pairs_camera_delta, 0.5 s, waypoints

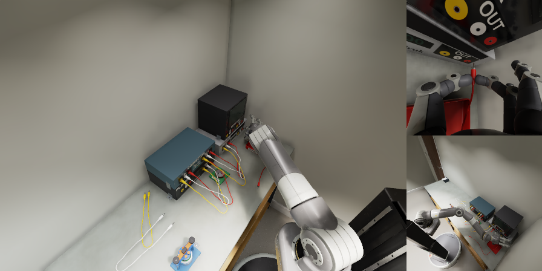R 327 -47 1459, -15 -21 97, 48 -87 -12, 4, tips 0 -16 158, 30 90 178, 0 11 161, -30 90 178. Base. Camera 1017, -1 -75 -67

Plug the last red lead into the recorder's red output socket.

position x=+0 y=+16 z=+30 rotation rx=+0.9 ry=-0.9 rz=+0.7 grip=-4 thumb thumb_x=+0 thumb_y=+12 thumb_z=-8 index index_x=+0 index_y=+4 index_z=-2 middle middle_x=+0 middle_y=-18 middle_z=-11 ring ring_x=+0 ring_y=+2 ring_z=-1 | base forward=+0 left=+0 turn_left=+0.0
